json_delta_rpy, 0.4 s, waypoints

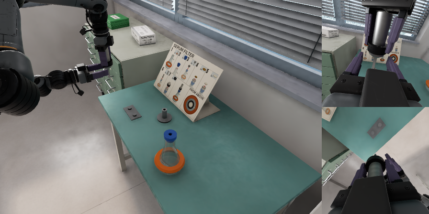R 518 -395 1040, 0 0 -100, -99 13 0, 55. L 510 -374 998, 41 -91 0, -91 -41 0, 70. Base. Camera -415 -592 1478, 78 -5 -62, -7 -100 -1

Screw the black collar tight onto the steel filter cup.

{"right": {"position": {"x": -0.1, "y": 0.1, "z": 1.1}, "rotation": {"roll": 0.0, "pitch": -0.1, "yaw": 0.3}, "grip": 0.48}, "left": {"position": {"x": 8.8, "y": -20.8, "z": -0.1}, "rotation": {"roll": 0.0, "pitch": 0.1, "yaw": 0.0}, "grip": 0.32}, "base": {"forward": 0.0, "left": 0.3, "turn_left": 0.0}}
